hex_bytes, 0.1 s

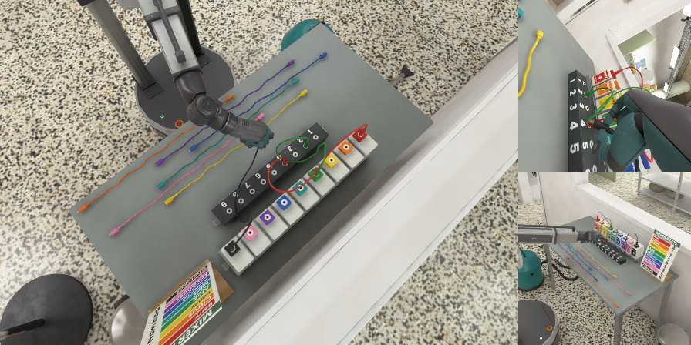R 26 832 325, 31 88 -36, 95 -29 12, 0, tips 19 34 106, 19 57 103, 7 33 70, -8 28 64, -17 31 56. Base. Camera 948, 2 96 27, 100 -2 0

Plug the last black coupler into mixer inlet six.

7527C18517F76FA70CFFF800800800800800800800800800800800800800800800800800800
